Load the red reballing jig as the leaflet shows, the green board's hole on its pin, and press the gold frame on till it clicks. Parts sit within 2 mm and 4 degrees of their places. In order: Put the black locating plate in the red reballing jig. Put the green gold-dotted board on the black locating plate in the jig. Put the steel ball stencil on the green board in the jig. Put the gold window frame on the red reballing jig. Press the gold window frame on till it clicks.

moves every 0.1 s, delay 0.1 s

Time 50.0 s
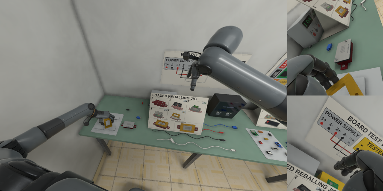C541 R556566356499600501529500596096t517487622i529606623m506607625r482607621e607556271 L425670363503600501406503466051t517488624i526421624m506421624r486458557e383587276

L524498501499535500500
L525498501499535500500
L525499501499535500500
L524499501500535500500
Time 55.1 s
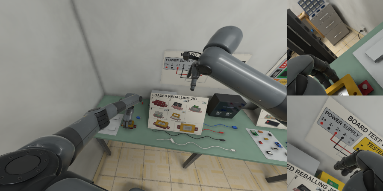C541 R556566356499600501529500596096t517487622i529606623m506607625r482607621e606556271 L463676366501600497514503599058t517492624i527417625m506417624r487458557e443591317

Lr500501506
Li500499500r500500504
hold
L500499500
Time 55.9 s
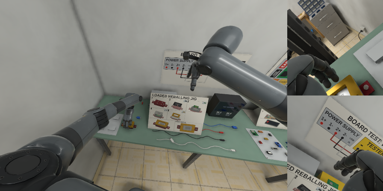C541 R556566356499600501529500596096t517487622i529606623m506607625r482607621e606556271 L463675366501600497514503599063t517493624i527414625m506414624r487460566e442591317

L500492499
L500494499t500495500i500505500
L500497500t500494500i500503500m500502500
Lt500499500i500501500
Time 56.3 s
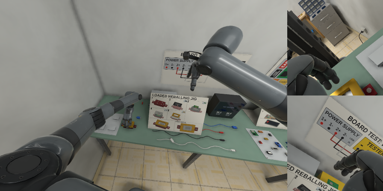C541 R556566356499600501529500596096t517487622i529606623m506607625r482607621e606556271 L463671366501600497514503599054t517489624i527418625m506419624r487460567e438591317

Lt500496500i500503500m500503500
Lt501488499i499507500m500507499r500500497
Lt500497500i500504500m500504500r500500501
Lt500496500i500505500m500504500r500500501
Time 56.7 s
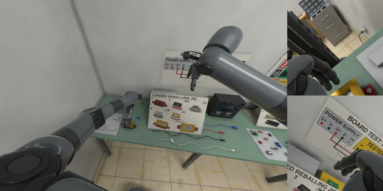C541 R556566356499600501529500596096t517487622i529606623m506607625r482607621e606556271 L463671366501600497514503599045t517483624i526422625m506422624r487460566e438591317

Lt499498500i500505500m500504501
hold
Lt500497500i500504500m500505500
Lt501494499i500503499m500503499r500500499
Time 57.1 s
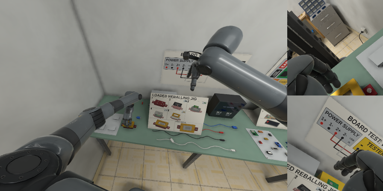C541 R556566356499600501529500596096t517487622i529606624m506607625r482607621e606556271 L463671366501600497514503599034t517478623i526429625m506427625r487460567e438591317

Lt502483496i499509498m500508497r500500497
Lt500501500i500500501m500501500r500501500
Lt500495499i500503500m500504500r500500499
Lt499508502i500496501m500497502r500500502
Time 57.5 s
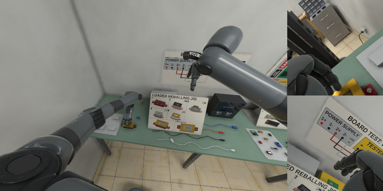C541 R556566356499600501529500596096t517487622i529606623m506607625r482607621e606556271 L463671366501600497514503599017t518468621i525435624m506434623r487460565e438591317

hold
Lr500500501
hold
hold
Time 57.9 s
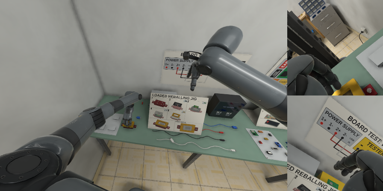C541 R556566356499600501529500596096t517487622i529606624m506607625r482607621e606556271 L463671366501600497514503599028t517475623i526431625m506431625r487460567e438591317

L501502500501500501500
L501505500
L501506499501500501500
L501505500
L501505500
